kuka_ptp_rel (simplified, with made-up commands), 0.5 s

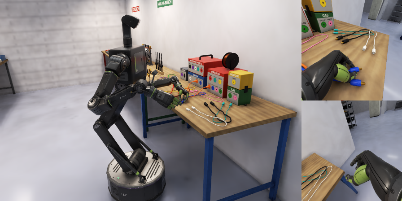R joints -12 50 25 121 62 -56 62, 459 -357 1020, 43 67 -61, 84 -55 -1, 19, tips 15 23 124, 15 71 125, 6 43 74, -10 40 66, -22 39 59. L joints -13 15 15 113 60 -68 2, 377 209 815, -1 -67 -75, -100 2 0, 4, tips 15 -32 124, 17 -58 125, 6 -44 67, -10 -40 59, -21 -41 53. Torso joints 447. Base. Camera 723 -1470 1457, -33 88 -34, 94 33 -5

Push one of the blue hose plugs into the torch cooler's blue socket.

R: GRIP(18.8)
L: PTP_REL {A1 1.21, A2 5.40, A3 7.56, A4 10.45, A5 1.86, A6 -7.72, A7 13.64}
L: GRIP(0.0)
L: SET_thumb({thumb_x 0.2, thumb_y -2.4, thumb_z -0.2})
L: SET_index({index_x 0.1, index_y 1.9, index_z -1.0})
L: SET_middle({middle_x 0.1, middle_y -1.1, middle_z -3.0})
L: SET_ring({ring_x -0.4, ring_y -0.9, ring_z -1.2})
L: SET_little({little_x -0.2, little_y -0.6, little_z -1.1})
